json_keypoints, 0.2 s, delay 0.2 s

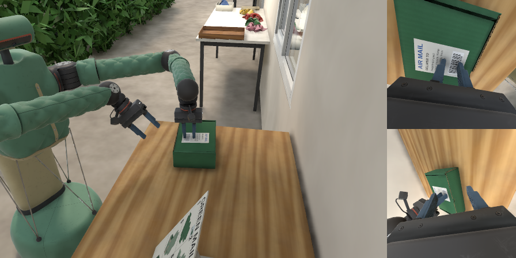R 723 137 158, 58 33 -74, -65 -36 -67, 70. L 813 279 89, 2 1 -100, -87 -49 -2, 28. Base. Camera 1380 -556 753, -46 71 -53, 84 55 0
{"right": {"points": [652.9, 97.2, 246.8, 752.1, 152.8, 187.7, 693.6, 120.4, 127.5]}, "left": {"points": [810.4, 277.7, 209.4, 792.1, 267.0, 88.9, 833.8, 290.3, 90.0]}, "base": [0.0, 0.0, 0.000]}

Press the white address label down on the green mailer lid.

{"right": {"points": [653.4, 97.2, 246.3, 752.6, 152.8, 187.2, 694.2, 120.2, 127.0]}, "left": {"points": [781.5, 302.5, 260.3, 755.8, 287.3, 139.8, 811.4, 318.3, 140.9]}, "base": [0.0, 0.1, 0.000]}
